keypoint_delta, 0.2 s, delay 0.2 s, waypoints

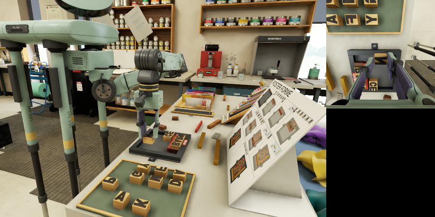R -45 283 640, 0 100 -1, -95 0 32, 33. Base. Camera 365, 0 29 96, 100 -2 0

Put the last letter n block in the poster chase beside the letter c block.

R554509577494501505504500502 B500500500
